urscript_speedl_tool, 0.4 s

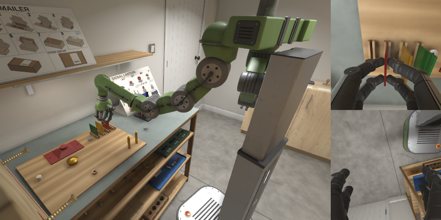R 634 545 1116, 0 100 0, -76 0 -65, 126, tips 18 -74 147, 18 74 147, -18 74 147, -18 -74 147. L -351 551 867, -12 99 9, -58 0 -82, 1, tips 19 8 147, 18 -9 147, -18 -10 147, -18 8 147. Base. Camera 635, 1 48 88, 100 -3 0

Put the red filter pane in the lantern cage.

speedl(in_tool([0.000, 0.000, 0.000, 0.00, 0.00, 0.00]), a=5) # right
rq_move(0) # right
set_thumb([0.000, 0.000, 0.000]) # right
set_index([0.000, 0.000, 0.000]) # right
set_middle([0.000, 0.000, 0.000]) # right
set_ring([0.000, 0.000, 0.000]) # right
speedl(in_tool([-0.003, 0.001, -0.014, 0.00, 0.00, 0.00]), a=5) # left
rq_move(254) # left
set_thumb([0.000, -0.028, -0.015]) # left
set_index([0.000, 0.038, -0.021]) # left
set_middle([0.000, 0.038, -0.022]) # left
set_ring([0.000, -0.036, -0.021]) # left
set_base([0.000, 0.000, 0.000])
